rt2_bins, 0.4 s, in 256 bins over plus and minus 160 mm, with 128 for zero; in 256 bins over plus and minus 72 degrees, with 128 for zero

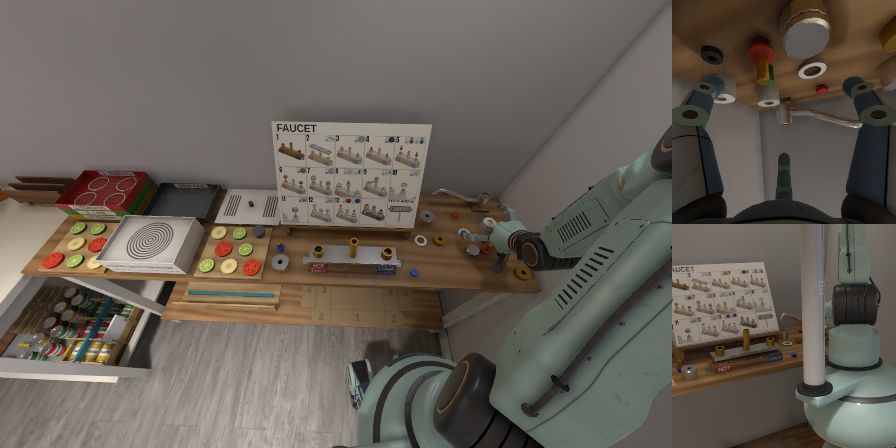R 379 -323 77, 66 -24 -71, 69 58 44, 140, tips 0 -78 147, 67 39 147, -68 39 147. Base. Camera 43 202 689, 56 -6 -82, -12 -99 0

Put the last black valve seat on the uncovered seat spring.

0 117 116 146 114 148 123 66 128 135 128 118 122 128 138 122 128 128 128 128
